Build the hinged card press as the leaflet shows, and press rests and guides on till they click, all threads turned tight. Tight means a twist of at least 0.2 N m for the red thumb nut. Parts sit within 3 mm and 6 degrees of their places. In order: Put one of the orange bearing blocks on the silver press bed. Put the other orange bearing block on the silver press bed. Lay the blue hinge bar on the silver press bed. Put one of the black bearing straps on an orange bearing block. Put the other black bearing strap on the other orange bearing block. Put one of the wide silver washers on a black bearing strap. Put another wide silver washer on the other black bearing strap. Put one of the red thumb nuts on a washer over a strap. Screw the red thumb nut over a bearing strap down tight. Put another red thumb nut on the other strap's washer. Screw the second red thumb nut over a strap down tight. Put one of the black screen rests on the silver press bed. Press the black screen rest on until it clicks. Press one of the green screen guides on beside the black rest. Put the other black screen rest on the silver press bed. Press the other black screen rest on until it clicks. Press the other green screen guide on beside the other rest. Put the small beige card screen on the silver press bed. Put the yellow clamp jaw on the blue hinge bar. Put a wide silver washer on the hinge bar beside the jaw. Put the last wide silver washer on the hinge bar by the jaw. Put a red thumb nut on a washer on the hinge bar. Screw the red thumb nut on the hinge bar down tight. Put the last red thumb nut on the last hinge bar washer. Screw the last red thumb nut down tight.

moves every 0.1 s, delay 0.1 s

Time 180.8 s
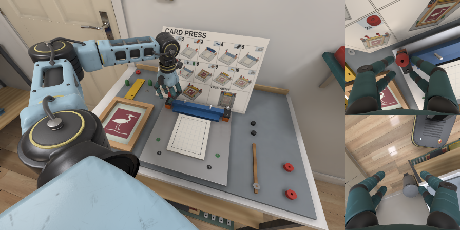C550 R608595221500600500423500564070t519457631i519543631m481543631r481457631e596551146 L496615374500600500585500447032t518524631i519476631m481477631r481524631e429553337 E547550

L512500498500422500500e509498506
L512500500500422500500e511500507
L511500503500422500500e511500506
L510499505500422500500e511499506
L509499507500422500500
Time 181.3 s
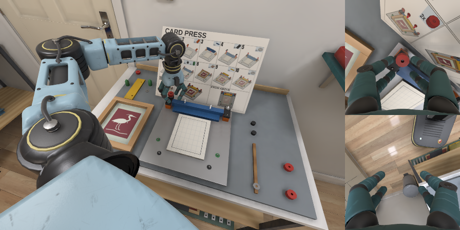C550 R608595221500600500423500564070t519457631i519543631m481543631r481457631e596551146 L501615374500600500588500548032t518524631i519476631m481476631r481524631e432553339 E547550

L507499509500422500500
L505499511501423500500
L502499512501423500500
L499499512500423500500
L497500511500422500500
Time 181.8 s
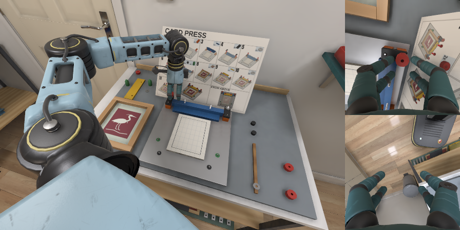C550 R608595221500600500423500564070t519457631i519543631m481543631r481457631e595551146 L503615378500600500502500600032t518524631i519476631m481476631r481524631e436553341 E547550

L495499510500422500500
L492500509500422500500
L490499507500423500500e497498499
L488499505501423500500e495498499
L488499503501423500500e493498497
